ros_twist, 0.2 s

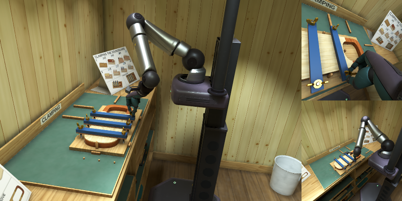R 343 147 108, 1 0 -100, 75 -67 1, 4, tips 16 33 124, 16 60 125, 6 44 64, -10 42 57, -21 41 52. Base. Camera 115 1186 647, 12 -91 -41, -99 -15 5

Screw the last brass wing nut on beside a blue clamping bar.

twist: {linear: {x: 0.000, y: 0.000, z: 0.000}, angular: {x: 0.00, y: 0.00, z: 0.00}}
gripper: {position: 0.000}
thumb: {thumb_x: 0.000, thumb_y: -0.026, thumb_z: 0.010}
index: {index_x: -0.005, index_y: 0.024, index_z: 0.015}
middle: {middle_x: 0.000, middle_y: 0.000, middle_z: 0.000}
ring: {ring_x: 0.000, ring_y: 0.000, ring_z: 0.000}
little: {little_x: -0.004, little_y: 0.004, little_z: -0.005}
cmd_vel: {linear: {x: 0.000, y: 0.000}, angular: {z: 0.00}}
